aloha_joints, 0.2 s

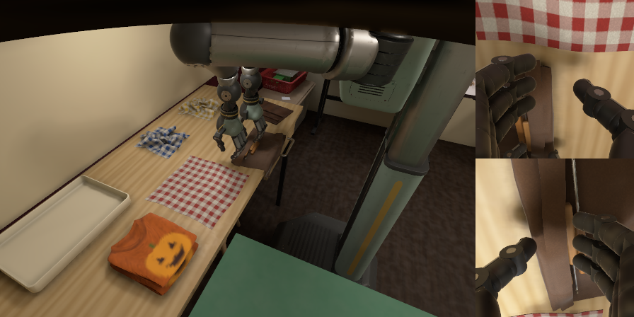R joints 90 7 -116 101 -65 -2 5, 418 4 828, -4 0 -100, -100 3 4, 34, tips 0 -27 145, 23 25 146, 0 25 147, -23 25 147. L joints 99 32 -123 115 -61 -6 -13, 440 160 850, 2 0 -100, 100 -4 2, 35, tips 0 27 145, 23 -26 146, 0 -26 147, -23 -26 146. Torso joints 757. Base. Camera 92 842 1446, 32 -70 -64, -91 -42 1
[1.720, 0.562, -2.150, 2.015, -1.062, -0.110, -0.220, 0.28, 0.000, 0.027, 0.145, 0.023, -0.026, 0.146, 0.000, -0.026, 0.147, -0.023, -0.026, 0.146, 1.579, 0.122, -2.016, 1.755, -1.133, -0.030, 0.079, 0.27, 0.000, -0.027, 0.145, 0.023, 0.025, 0.146, 0.000, 0.025, 0.147, -0.023, 0.025, 0.147, 0.757, 0.000, 0.000, 0.000]

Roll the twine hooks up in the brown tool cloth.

[1.720, 0.562, -2.150, 2.015, -1.062, -0.110, -0.220, 0.28, 0.000, 0.027, 0.145, 0.023, -0.026, 0.146, 0.000, -0.026, 0.147, -0.023, -0.026, 0.146, 1.563, 0.121, -2.019, 1.733, -1.127, -0.009, 0.060, 0.25, 0.000, -0.025, 0.145, 0.023, 0.024, 0.147, 0.000, 0.024, 0.147, -0.023, 0.024, 0.147, 0.757, 0.000, 0.000, 0.000]
